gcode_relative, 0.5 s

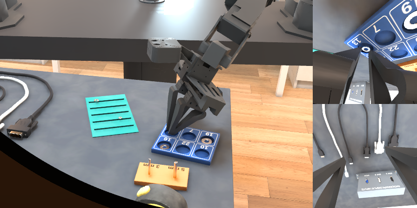R 481 -338 181, -2 2 -100, 1 100 2, 66. L 535 40 23, 11 -47 -88, 97 24 0, 12. Camera 1110 1 396, -87 2 -49, 0 100 3

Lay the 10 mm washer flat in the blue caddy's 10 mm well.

T2 G91 G1 X0.5 Y-0.5 Z4.0 A-0.1 B-0.2 C-0.1 S18.4
